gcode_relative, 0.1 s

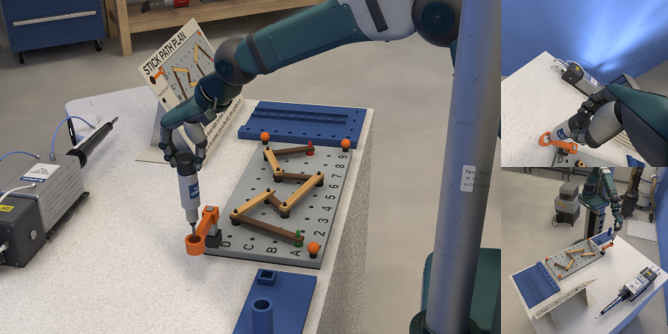R 259 634 1179, 4 0 -100, 27 96 1, 29, tips 15 24 124, 24 68 125, 5 68 125. Base. Camera -763 225 1774, 84 24 -49, 25 -97 -4

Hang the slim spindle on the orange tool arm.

G91 G1 X0.1 Y0.3 Z-8.2 A0.0 B0.0 C0.0 S14.1
